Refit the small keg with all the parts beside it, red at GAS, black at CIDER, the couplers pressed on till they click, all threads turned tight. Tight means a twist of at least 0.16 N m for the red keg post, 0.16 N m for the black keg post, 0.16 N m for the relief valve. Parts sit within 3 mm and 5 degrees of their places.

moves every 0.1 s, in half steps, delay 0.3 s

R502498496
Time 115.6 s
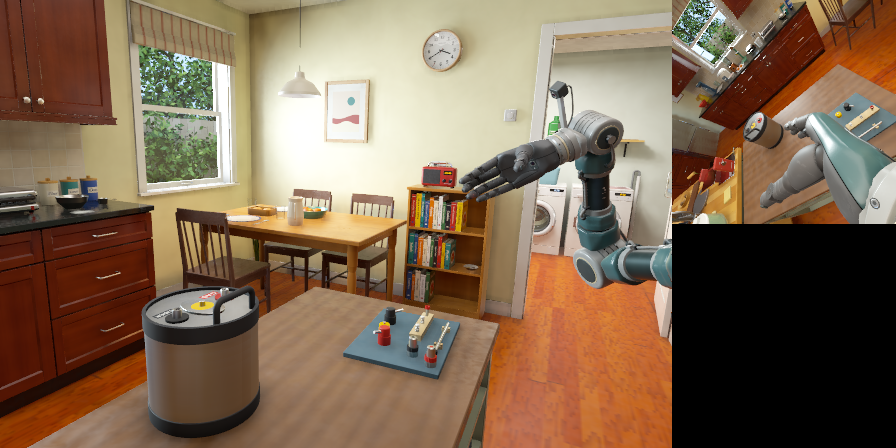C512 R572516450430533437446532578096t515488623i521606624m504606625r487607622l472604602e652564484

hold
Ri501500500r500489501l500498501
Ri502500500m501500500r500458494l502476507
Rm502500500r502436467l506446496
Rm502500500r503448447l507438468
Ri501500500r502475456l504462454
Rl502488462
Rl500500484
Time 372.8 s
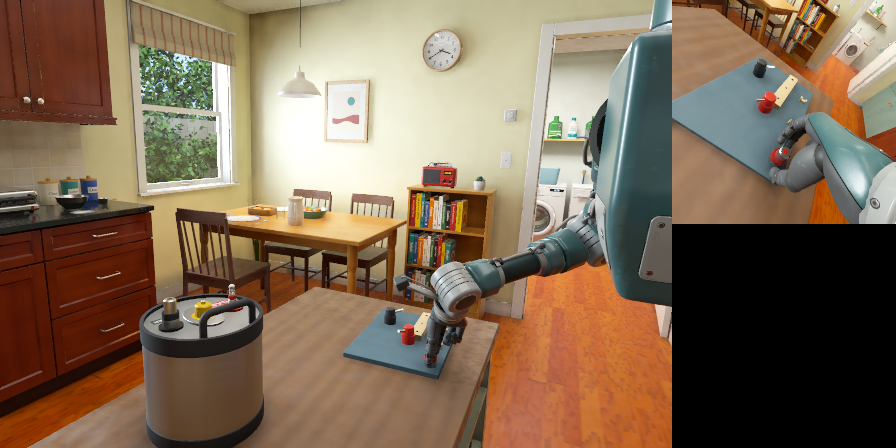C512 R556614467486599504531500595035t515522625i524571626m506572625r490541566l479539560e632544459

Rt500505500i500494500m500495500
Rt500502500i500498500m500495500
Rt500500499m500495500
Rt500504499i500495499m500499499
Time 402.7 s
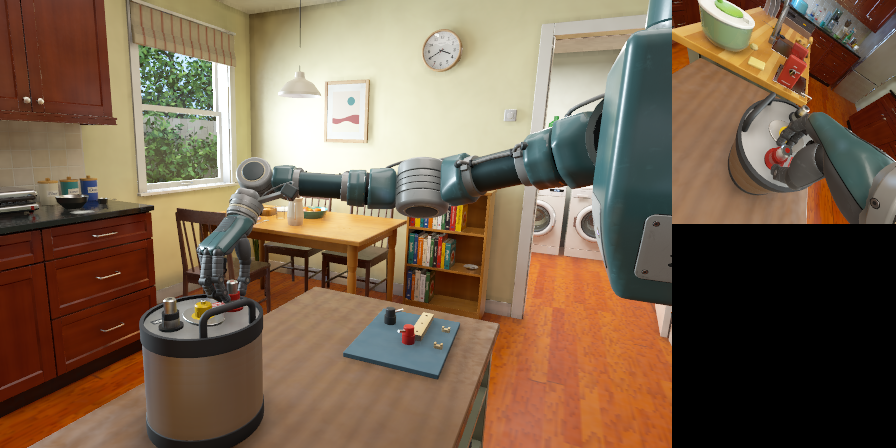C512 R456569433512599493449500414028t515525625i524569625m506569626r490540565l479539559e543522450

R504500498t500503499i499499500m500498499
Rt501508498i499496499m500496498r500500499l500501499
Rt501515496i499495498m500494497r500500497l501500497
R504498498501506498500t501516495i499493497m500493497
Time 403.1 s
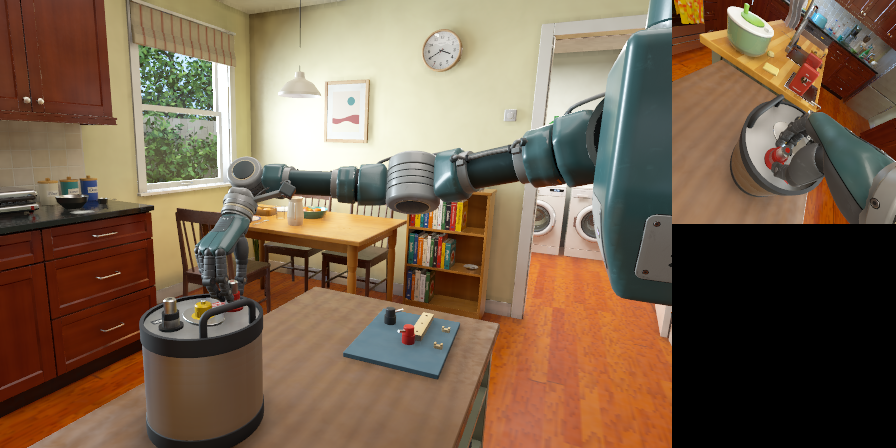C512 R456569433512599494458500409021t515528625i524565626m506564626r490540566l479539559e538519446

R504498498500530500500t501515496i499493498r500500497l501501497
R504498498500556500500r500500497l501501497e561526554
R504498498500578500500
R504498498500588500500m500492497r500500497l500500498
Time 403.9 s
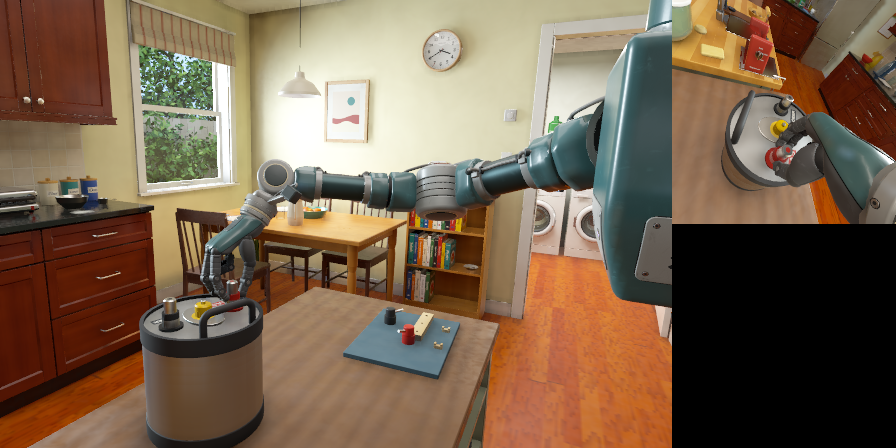C512 R457569433507599488413501451018t514531624i524565625m506564625r490540560l479540554e553525459

R502498497498586499500r500501498l500501499e501516494
R502498497500592500500
R500498496500600500500
R500498496500602500500t503514496r499501499l500501499
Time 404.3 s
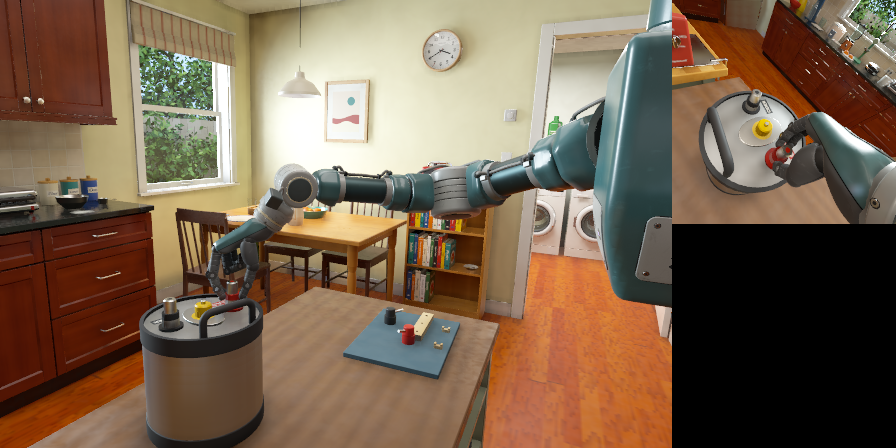C512 R457570433499599486401501511018t514531624i524564625m506564625r490541557l479540552e561525464

R500500496500602500500
R500500496501602498500e431508436
R500500496501600498500
R500500496501588498500
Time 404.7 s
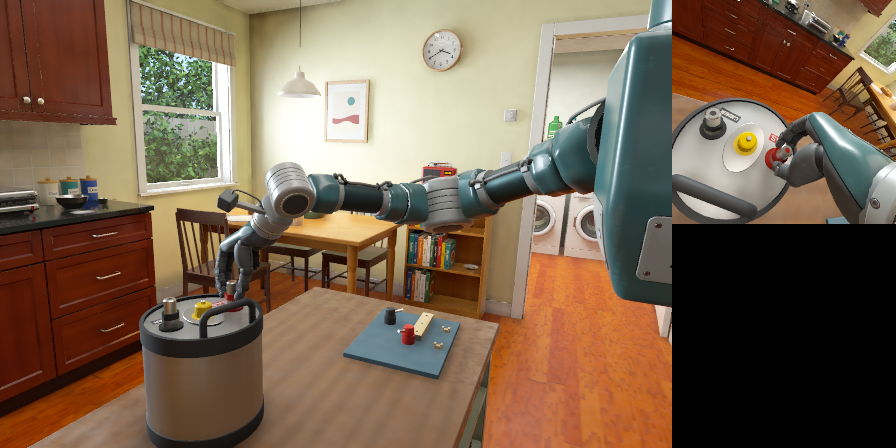C512 R457569433489599490434500575018t514530624i524564625m506564625r490542556l478541551e555531457

R500500496499570497500t503511497i499495498m500495498r500501500
R501500498499540497500t501504499i500498499m500498499r500501500
R501500498501508498500t500499500i500501500m500501500r500499500
R501498498500474500500t500499500i500502500m500501500r500499500e514494523
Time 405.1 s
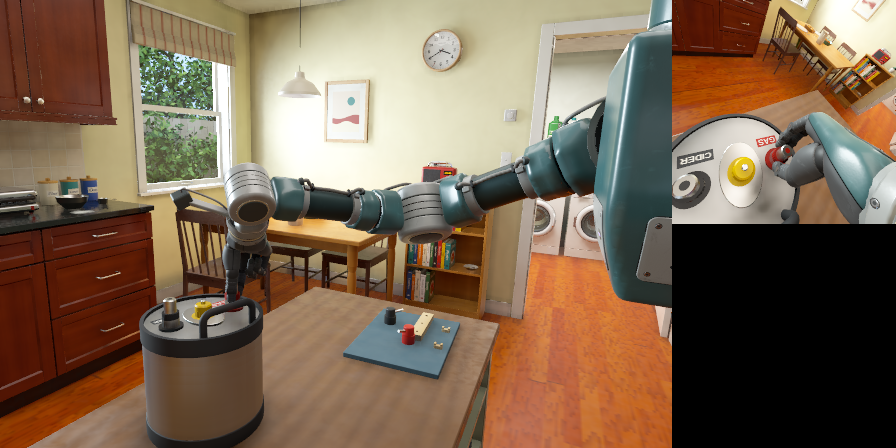C512 R457569433485599500496500600018t514530624i524564625m506564625r490542556l478542551e542533443

R503498499500446500500t501499500i500502500m500502500
R502498501500420500500t501498500i500503500m500502500
R502500501500406500500t500497500m500503500e564492571
R500500500500400500500m500502500
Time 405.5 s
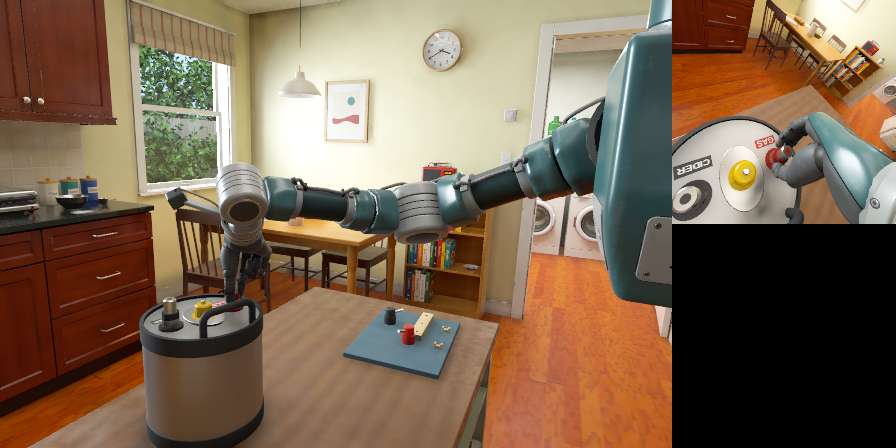C512 R457569433486599499493500600022t514528625i524565625m506565625r490542556l478542551e540532441

R501498498500398500500t500499500
R499498497500396500500r500499502l500499503e554480550
R498498499499398502500r500499506
R498496499499406502500l501498506e524472526
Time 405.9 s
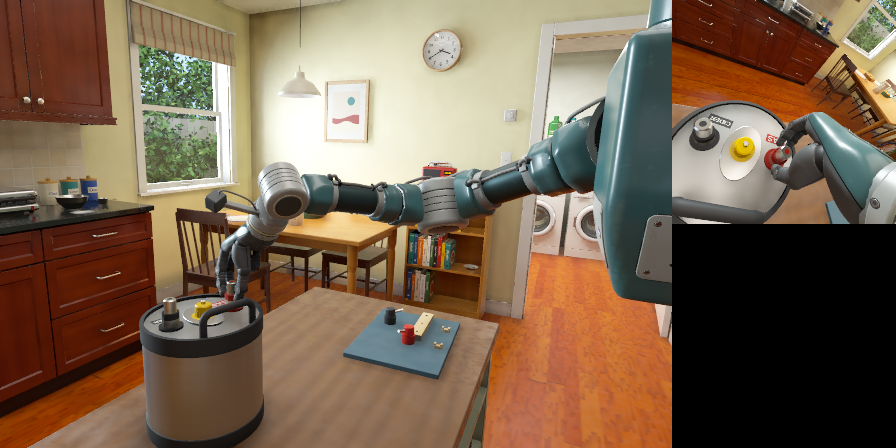C512 R457569433491599491431500572028t514525625i524568625m506568625r490542556l478542551e552531455

R498496499499414502500l500499504
R497498498499418502500r500500502l500500503
R497498498499420502500r500500502l500500502
R498498499499420502500r500500502
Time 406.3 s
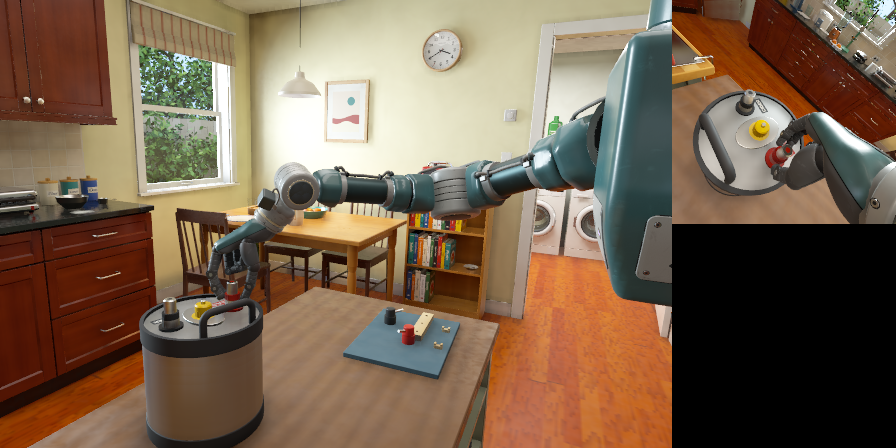C512 R457570433500599487400501508028t515525625i524568625m506568625r490541561l478540555e561526463

R499498497499414502500r500500502
R499498494501410503500r500500502l501500501
R500498493502416501500r500500502l501500501
R501500494502428501500t500503500i500499500m500499500
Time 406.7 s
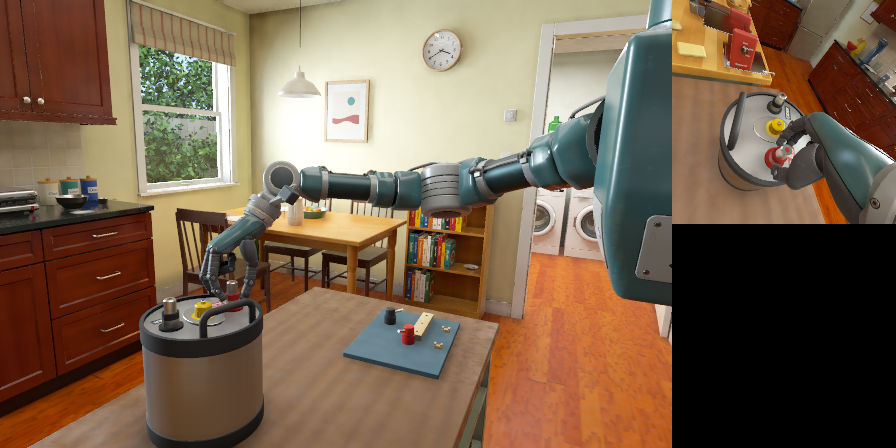C512 R457570434508599488414501449028t515525625i524568625m506568625r490541564l478540558e556524461

R503500495500456500500t500506500i500496500m500495500
R504500498500484500500
Rt500501499i500496500m500495500
Ri499496500m499500500
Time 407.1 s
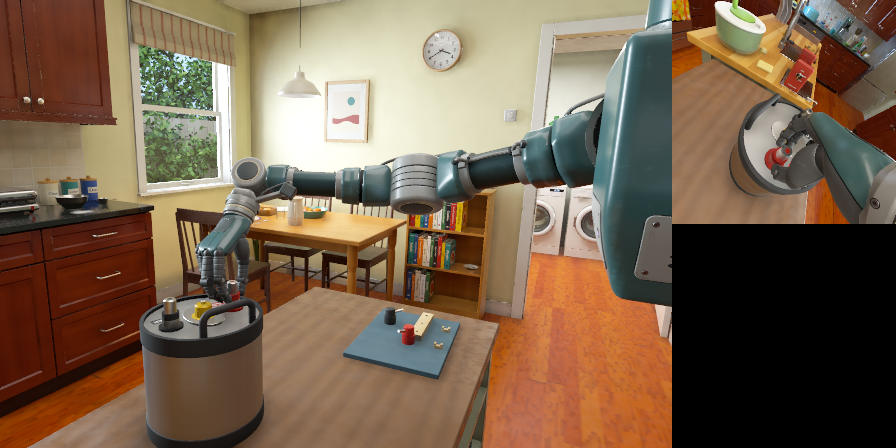C512 R456569433512599493455500410026t515526625i524567625m506567625r490541566l479539559e540520448

Rt501506499i499498500m500497499
Rt501512498i499496499m500495498r500500498l500500498
R504498498502502501500t501513498r500500497
R501498498502522501500t501511497m500495498l501500497
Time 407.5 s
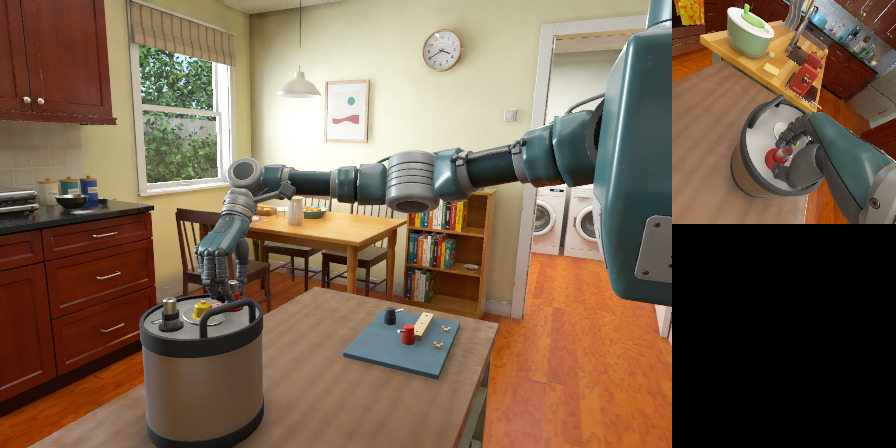C512 R457569433513599494458499409022t514528624i524564626m506565626r490541566l479539559e537519446

R501498498500550500500r500500497e550518548
R504498498500572500500r500500497l501501498
R504498498500586500500i499495498l500500498
R504498498500588500500t502510497i499494498m500494498r500500497l500500498
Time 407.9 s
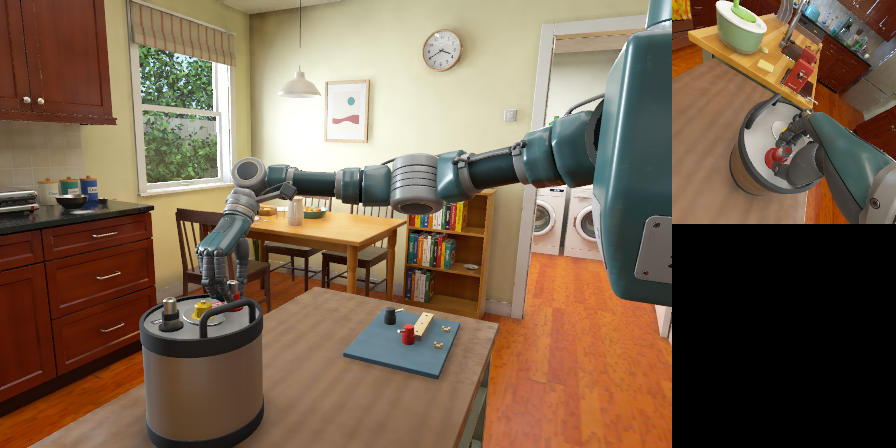C512 R456569434512599493448500415019t515530624i524564626m506564625r490541563l479540557e540520448

R502496497497584501500t502512497i499493498m499493498l500500498
R502496497497582501500t502513496m499492497r500501497l500501498
R502496497500582500500i498493498l500501498
R502498497500582500500m500493497r500501498l500501498
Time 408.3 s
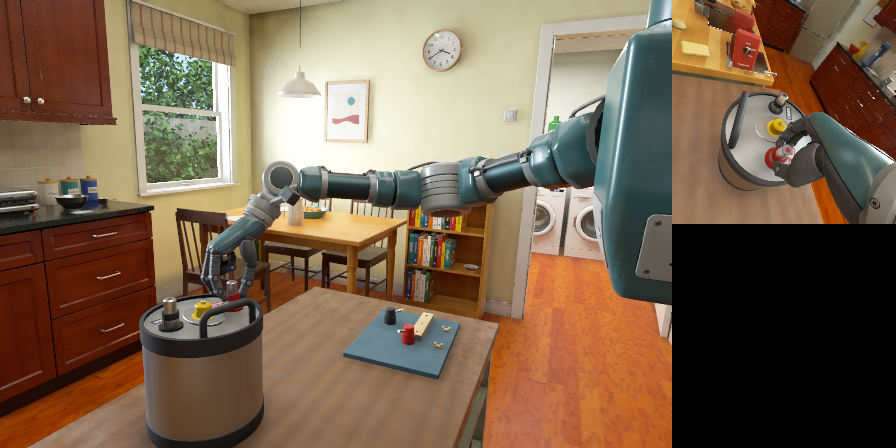C512 R457570433506599488408501461019t514531624i524564625m507564625r490540560l479540554e555524461

R502498497498588499500r500501498
R502498497498596499500
R500498496500602500500
R500498496500604500500
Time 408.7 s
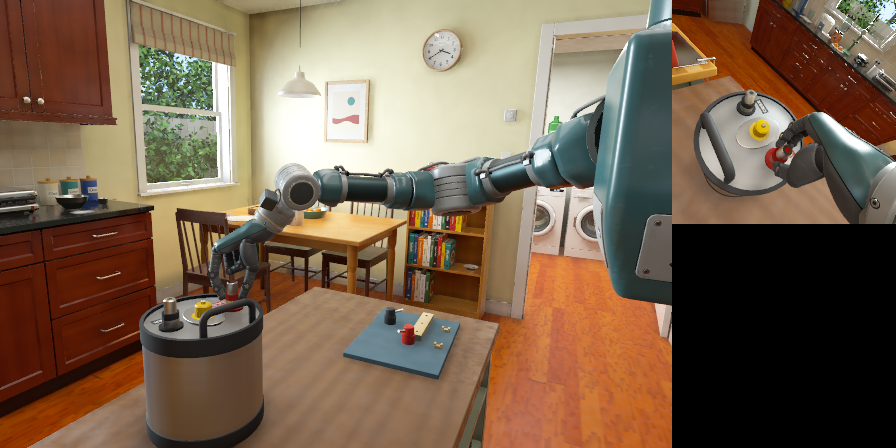C512 R457570433497599486402500521018t514531624i524564625m506564625r490541557l478541552e561524464

R500498496501602498500
R500500496501602498500
R500500496501594498500e432504427
R502498497499580497500t504514496i499495498m500494498r499501500l500501500
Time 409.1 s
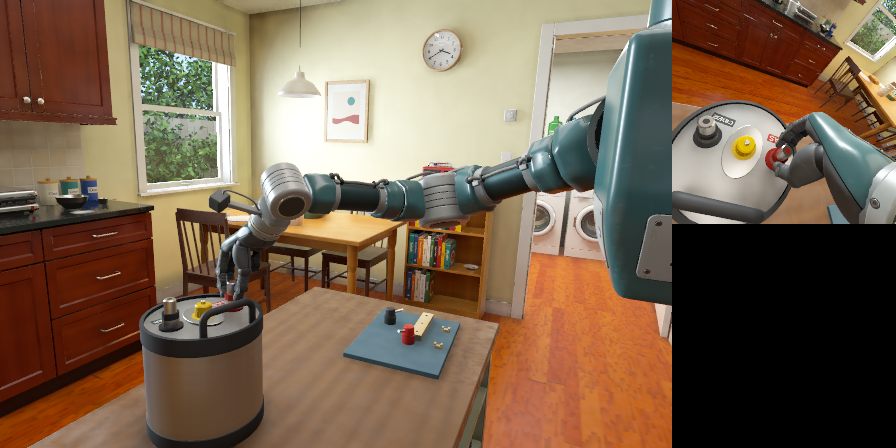C512 R457570433488599491443500582018t513530624i524563625m506563625r490542556l478541551e553528457

R502500497499552497500t502507498i500498499m500497499r500501500
Rt500499500i500501500m500500499r500499500l500499500
R503498499501486498500m500501500r500499500l500499500
R501498498500456500500t500498500i500502500m500502500
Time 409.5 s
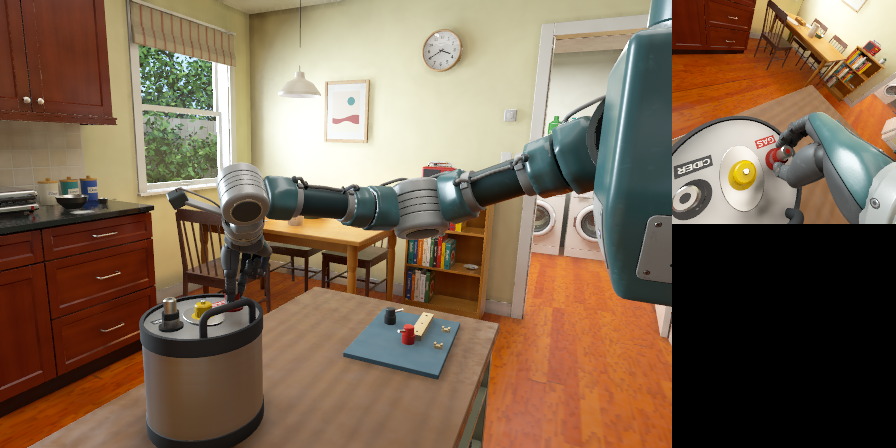C512 R457569433486599500503500600018t513530624i523563625m506563625r490542556l478542551e540530442

R503498499500430500500t500498500i500502500m500502500e546494559
R502500501500410500500t500498500i500503500m500502500
R500500500500402500500i500501500
R501498498500398500500t501499500i500501500m500501500r500500502l501500501e565484562
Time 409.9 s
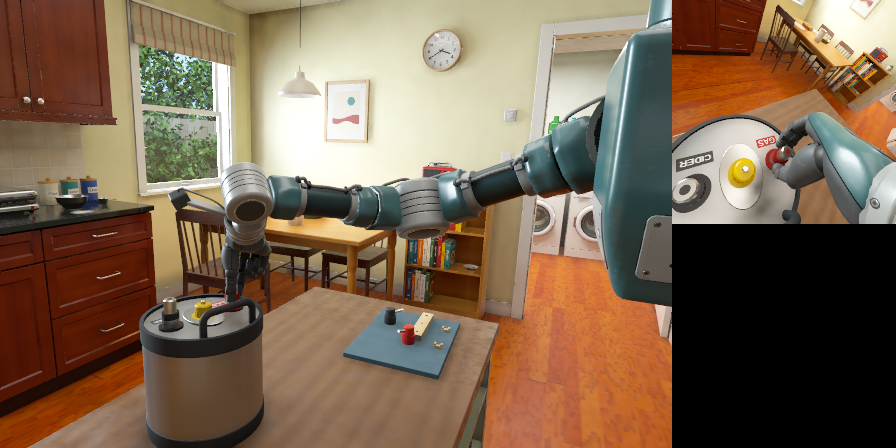C512 R457569433486599498485500599023t513527624i524565625m506566625r490541556l478541551e541531443

R501498498500398500500
R498498499499398502500i500501500m500501500r500498503l501498503
R497498498499402502500t501500500r500499505l500499505e529474530
R498498499501412503500r500499504l500499503
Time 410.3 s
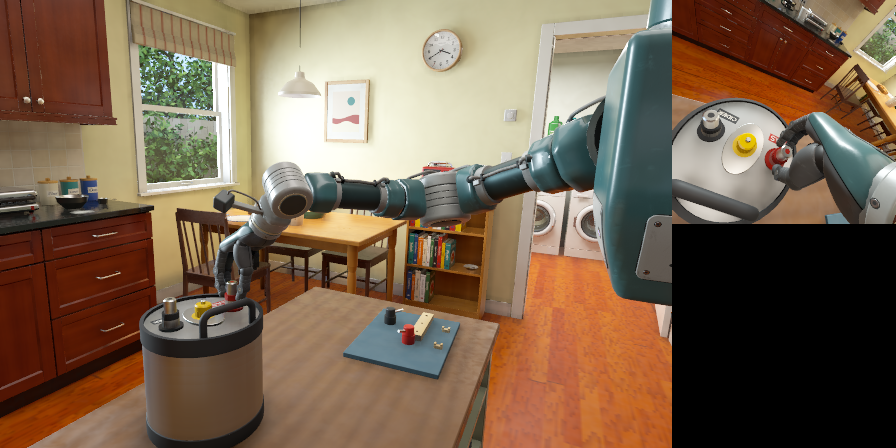C512 R457569433492599490423501563026t513526624i524567625m506567625r490541557l478541552e554528458

R498496499499418502500l500500502
R498498499499420502500t501500500r500500502l500500502
R497498498499422502500r500500502
R499500497500418500500r500500502
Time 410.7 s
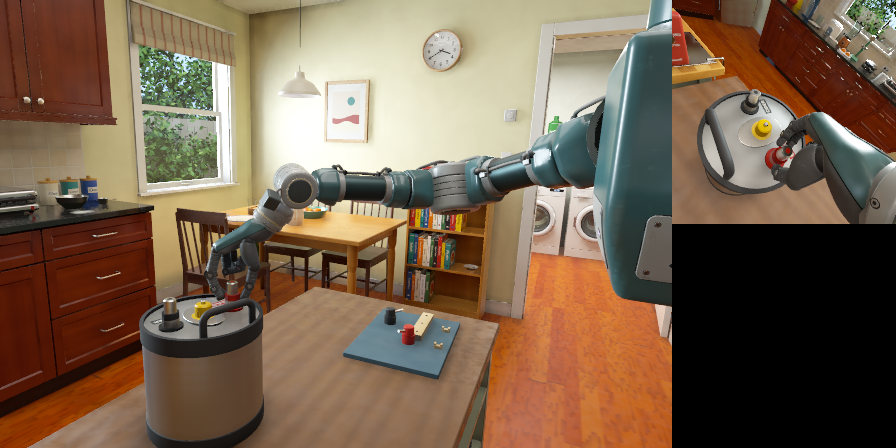C512 R457570433501599487400501499027t514526624i524568625m506568625r490540562l478540556e560523464

R500498496500412500500r500500502l501500502
R500498493501412503500r500500502
R500498493501422503500
R503500495502440501500t500504500i500497500m500496500
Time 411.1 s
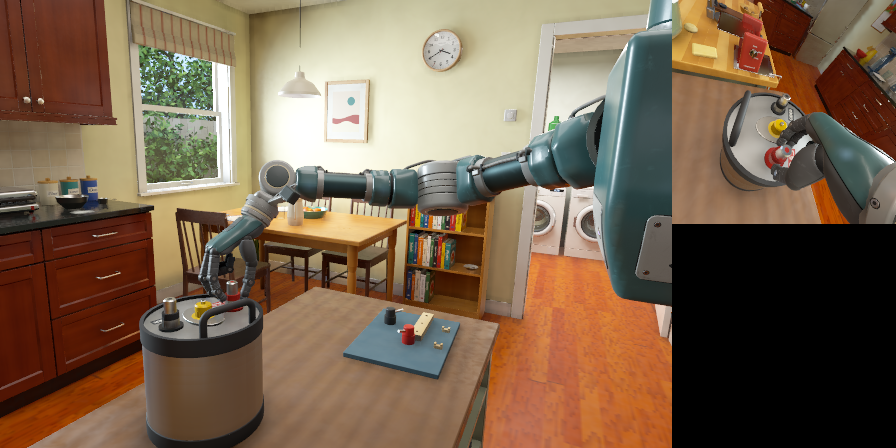C512 R457570434509599489419501442027t515526624i524568625m506568625r490540564l478540558e554523460

R504498498500470500500t500505500i500496500
Rm500496500
Rt500499500i500496500m500496500
R502500497t500502500i499500500m500499500
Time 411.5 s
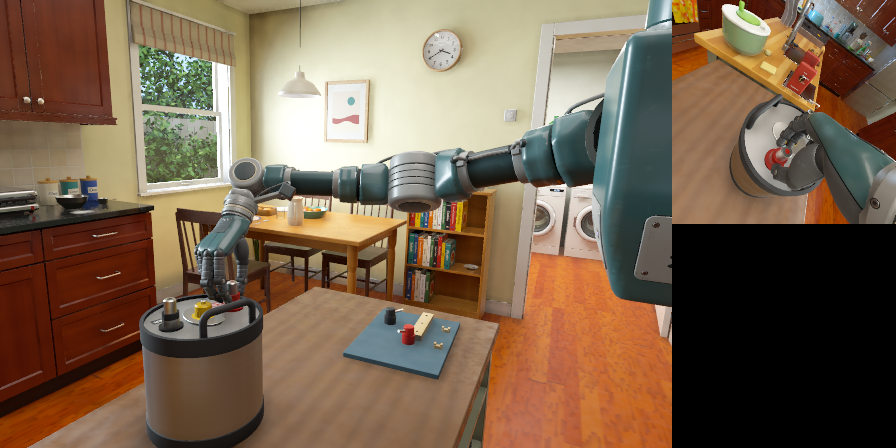C512 R456570433512599494458500409025t515527624i524567625m506566625r490540566l479539559e539519447

Rt501507498i499497499m500497498r500500499l500500499
Rt501514496i499495498m500495497r500500497l500500497
R504500498503512499500t501515495i500494498m500494497
R502498497503536499500t501513496i499493498r500500497e540512539
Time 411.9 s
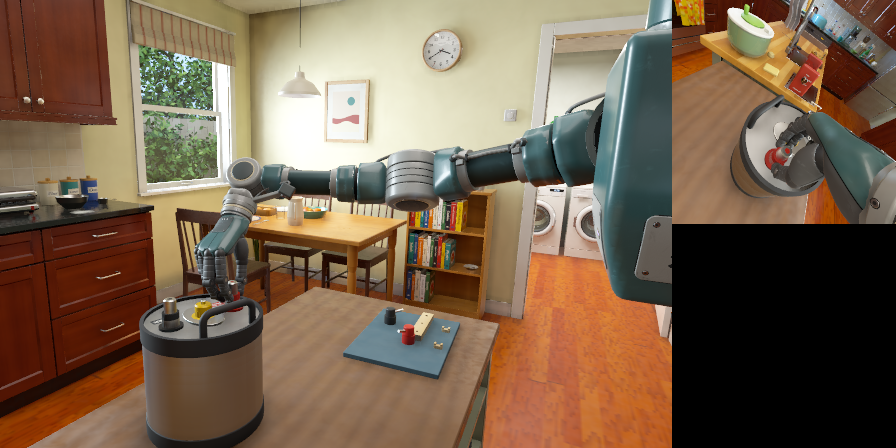C512 R456569433513599493458499409022t515528625i523565625m506564625r490540566l479539559e537518446

R503498499500560500500r500500497l501501498
R503498499499580502500l501501498
R503498499499588502500t501511498i499495499m500495499r500500497l501501498
R504498498499586502500t501512497i499494499m500494499r500500497l500500498e559496546
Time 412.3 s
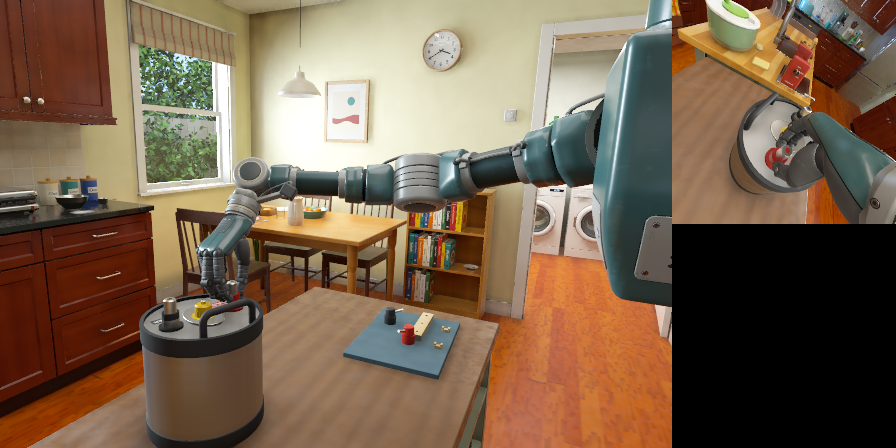C512 R457570433512599493443501418019t515530624i524564625m506564624r490540562l479539556e541520450

R502498497500582500500t501511497m500495498l500500498e542494531
R502498497498578499500t502512497i499493498m500494498r500501498l500500498
R502498497498578499500l500501498
R502498497500580500500i499494498r500501499
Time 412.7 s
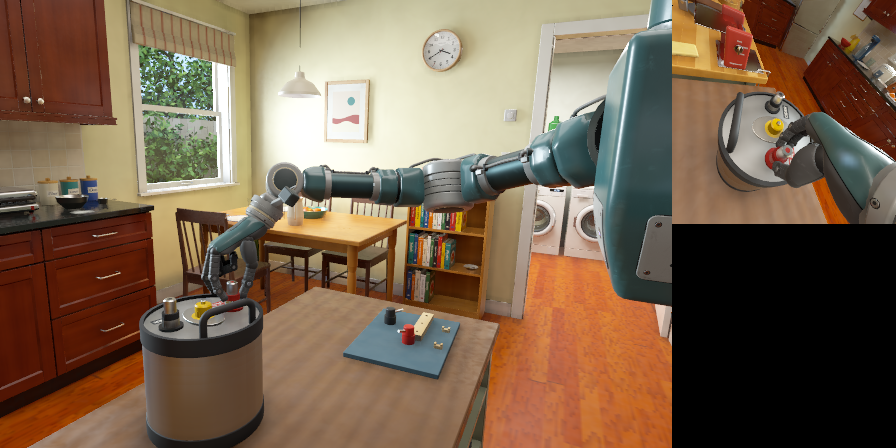C512 R457570433504599487405500468019t514531624i524564625m506564625r490540559l479540553e557522462

R502500497500586500500r499501499
R500500496500594500500
R500500496500598500500
R500500496500602500500t503513496r500501499
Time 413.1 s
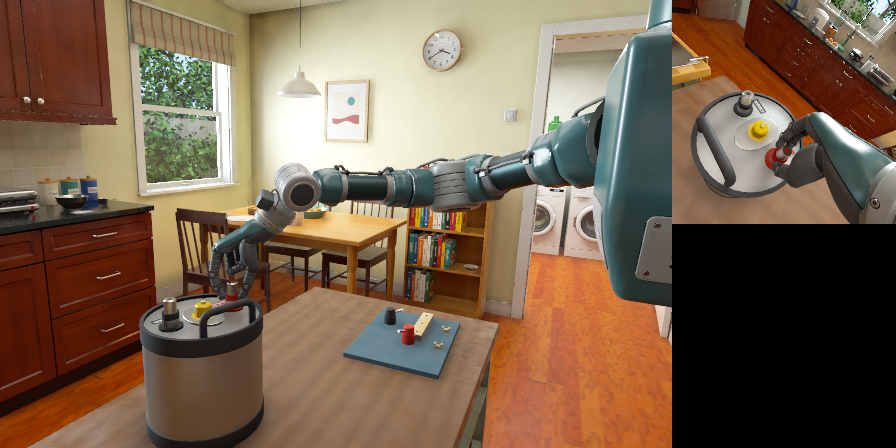C512 R457570433497599487403500526019t514530624i524564625m506564625r490541557l478541551e561522464

R500500496498604499500
R500500496499602497500e429508428
R500500496501590498500
R500500496501574498500t503512497i499496499m500495498r500501500
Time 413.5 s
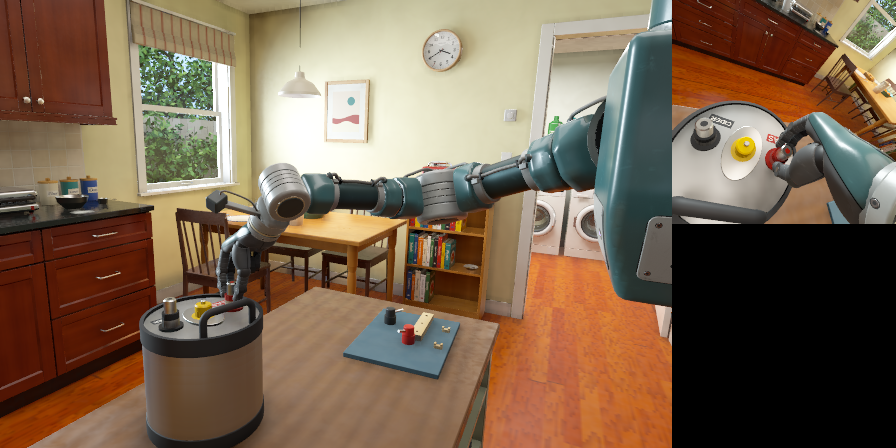C512 R457570433488599492446500584019t514530624i524563625m506563625r490542556l478541551e552527457

R502500497499546497500t502505499i500498499m500498499
R502500497499516497500t500499500i500501500m500501500r500499500
R501500498500480500500i500501500r500499500
R501500498500450500500t500498500i500502500m500501500e532494543
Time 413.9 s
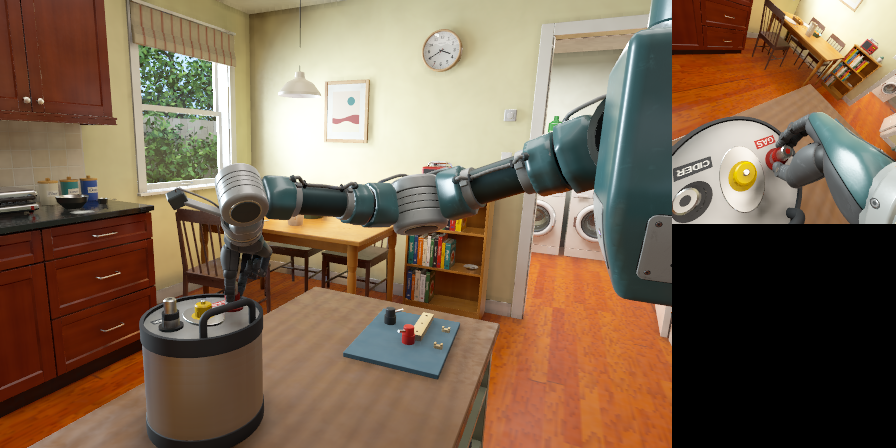C512 R457570433485599501504500600019t514530624i524563625m506564625r490542556l478541551e539529442

R502500501500424500500t501498500i500502500m500502500
R500498500500408500500t500498500i500502500m500502500
R501498498500400500500t500498500i500501500e566488567
R501498498500398500500t500499500
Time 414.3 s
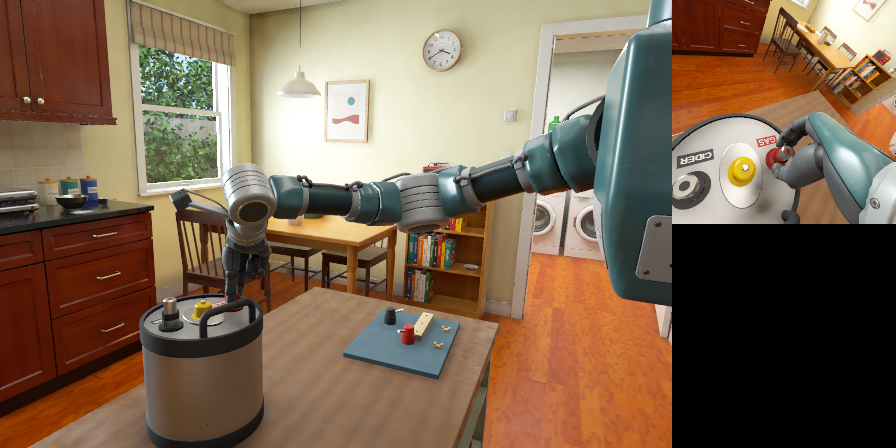C512 R457570433486599498482500598023t514527624i524565625m506566625r490542556l478541551e541528445

R500498500500400500500i500501500m500501500r500500503l500500503
R498498499499402502500t501500500r500499504l500499503e543482536
R498498499499408502500r500499507l501498506e527468529
R498496499501416503500
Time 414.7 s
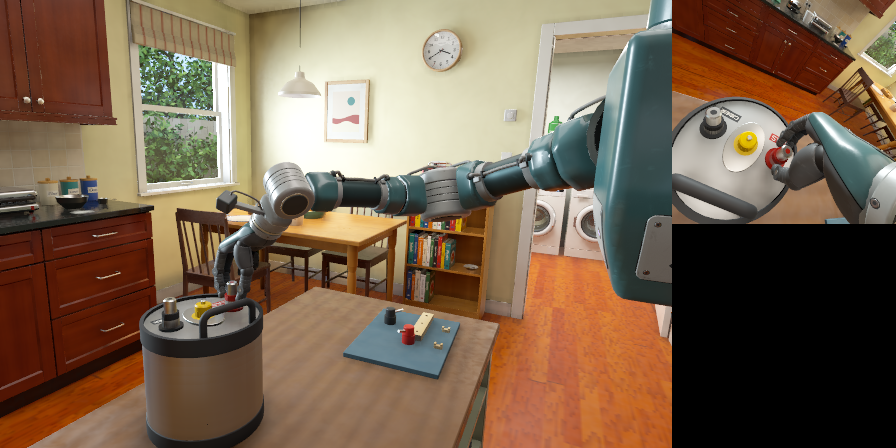C512 R457570433493599489420501561026t514526624i524567625m506567625r490542556l478541551e554526459

R497496501499420502500r500500504l500500503
R497498498499422502500i500501500r500500502l500500502
R498498496499422502500r500500502l500500502
R499500497500418500500
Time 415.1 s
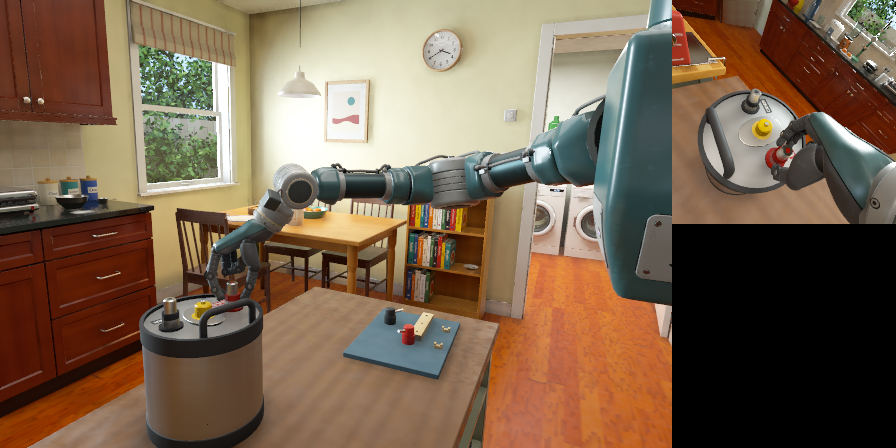C512 R457570433501599487400501498027t515526624i524568625m506568625r490540563l479539557e560521465

R500500496500414500500
R499498494501414503500
R500498496501420503500
R501498494502440501500t500504500i500497500m500496500
